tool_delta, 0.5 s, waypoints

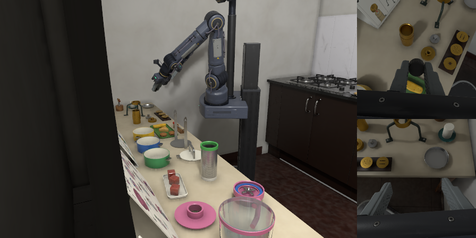R -81 329 2081, -57 77 -30, -46 0 89, 80. L -149 322 1600, -47 77 44, 68 0 73, 24. Base. Camera 572, -1 31 95, 100 3 0

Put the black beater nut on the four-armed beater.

R500499500500500500500 L500500500500500500476 B474576527
